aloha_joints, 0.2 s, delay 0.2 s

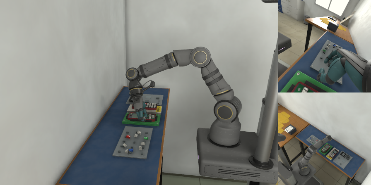R joints 22 26 23 90 24 83 -87, 424 64 45, -35 -5 -94, 6 100 -7, 11, tips 14 23 91, 15 56 92, 6 37 62. Torso joints 399. Base. Camera 277 1026 538, 17 -92 -35, -98 -18 0
[0.392, 0.459, 0.402, 1.573, 0.427, 1.442, -1.511, 0.13, 0.014, 0.023, 0.091, 0.015, 0.056, 0.092, 0.006, 0.037, 0.062, 0.399, 0.000, 0.000, 0.000]

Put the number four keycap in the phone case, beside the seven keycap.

[0.249, 0.551, 0.455, 1.514, 0.484, 1.237, -1.394, 0.13, 0.014, 0.023, 0.091, 0.015, 0.056, 0.092, 0.006, 0.037, 0.062, 0.399, 0.000, 0.000, 0.000]
